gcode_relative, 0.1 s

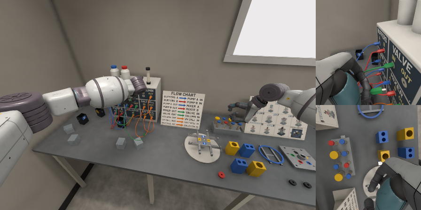R 694 -492 1071, 70 51 -49, -43 -24 -87, 6, tips 24 39 134, 26 78 135, 9 54 93. L 874 160 1051, 39 -8 -92, -14 -99 3, 0, tips 22 -48 133, 28 -63 136, 9 -56 78. Base. Camera 152 -5 1536, 81 -6 -58, -7 -100 0

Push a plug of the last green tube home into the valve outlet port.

T1 G91 G1 X0.0 Y0.0 Z0.0 A0.0 B0.0 C0.0 S6.9
T2 G91 G1 X8.6 Y-1.2 Z-1.0 A0.3 B-0.1 C0.2 S0.6
